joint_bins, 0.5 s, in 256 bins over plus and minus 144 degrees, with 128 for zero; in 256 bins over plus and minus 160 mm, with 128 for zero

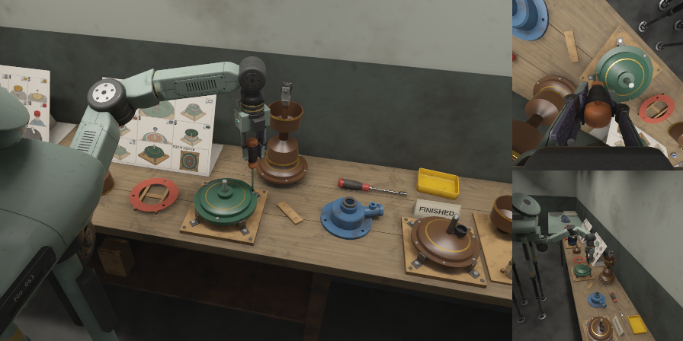R joints -9 115 84 83 66 98 -116, 665 -322 226, 0 0 -100, -63 78 0, 31. Torso joints 594. Base. Camera -224 -529 934, 74 16 -65, 22 -98 1

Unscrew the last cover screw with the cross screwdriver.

128 129 129 128 127 127 90 45 128 128 128 128
